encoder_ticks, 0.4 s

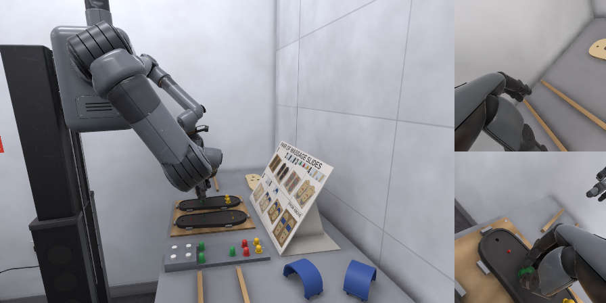R joints 30 16 -77 95 44 -49 -20, 328 164 56, 0 1 -100, -12 99 1, 6, tips 17 35 123, 24 58 124, 6 58 125, -14 43 57. L joints 60 98 -97 127 -141 72 -49, 360 404 172, 0 0 -100, -40 -92 0, 96, tips 17 12 122, 29 -106 124, 6 -107 125, -13 -40 67. Torso joints 818. Base. Camera 174 -812 479, 26 94 -23, 96 -27 -3
2392,2227,1176,3123,2552,1490,1819,6,17,35,123,24,58,124,6,58,125,-14,43,57,2728,3160,943,3491,443,2864,1486,96,17,12,122,29,-106,124,6,-107,125,-13,-40,67,818,0,0,2048

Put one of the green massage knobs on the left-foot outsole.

2389,2221,1171,3101,2555,1506,1808,0,17,49,118,25,53,122,6,49,120,-13,42,56,2728,3159,943,3491,443,2864,1486,96,17,12,122,29,-106,124,6,-107,125,-13,-40,66,818,0,0,2048
